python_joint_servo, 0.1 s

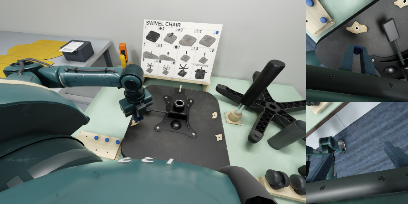R joints 86 105 -81 130 -86 94 -154, 267 -422 251, -1 0 -100, 0 -100 0, 110. L joints 52 67 -65 131 72 -91 -54, 326 253 147, 0 0 -100, 91 -42 0, 16. Torso joints 259. Base. Head 32 48. Camera 96 41 586, 57 35 -74, 52 -85 0
right.servo_j([1.498, 1.827, -1.416, 2.272, -1.498, 1.633, -2.692])
right.gripper.move(0.110)
left.servo_j([0.899, 1.165, -1.135, 2.294, 1.253, -1.592, -0.939])
left.gripper.move(0.016)
torso.move(0.259)
base.move(0.000, 0.000, 0.000)
head.move(0.552, 0.837)

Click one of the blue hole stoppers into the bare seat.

right.servo_j([1.497, 1.828, -1.419, 2.272, -1.500, 1.629, -2.693])
left.servo_j([0.967, 0.961, -1.173, 2.222, 1.233, -1.679, -0.834])
left.gripper.move(0.000)
torso.move(0.260)
